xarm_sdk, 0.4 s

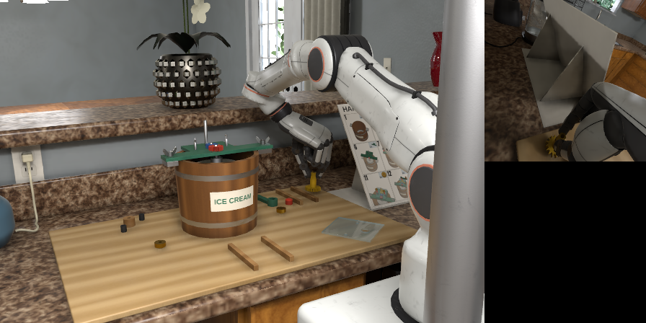R 751 -234 73, 15 -14 -98, -67 -74 0, 0, tips 21 51 176, 23 81 178, 9 63 92, -14 58 82, -31 59 74. Base. Camera -346 516 430, 88 -42 -24, -44 -90 -3
arm.set_servo_cartesian([751.4, -234.4, 73.5, 180.0, -12.0, -42.0])
arm.set_gripper_position(0)
arm.move_thumb(21.0, 51.1, 176.2)
arm.move_index(23.0, 80.9, 178.4)
arm.move_middle(9.3, 62.5, 92.2)
arm.move_ring(-14.2, 58.1, 81.6)
arm.move_little(-30.7, 58.8, 73.7)
base.move(0.0, 0.0, 0.0)

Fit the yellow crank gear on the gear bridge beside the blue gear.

arm.set_servo_cartesian([747.5, -195.1, 127.5, 180.0, -11.9, -36.7])
arm.move_thumb(22.3, 64.0, 172.5)
arm.move_index(24.8, 68.2, 174.3)
arm.move_middle(9.3, 63.6, 89.2)
arm.move_ring(-14.3, 60.1, 79.6)
arm.move_little(-30.0, 58.8, 73.4)
base.move(-0.1, 0.0, 0.0)
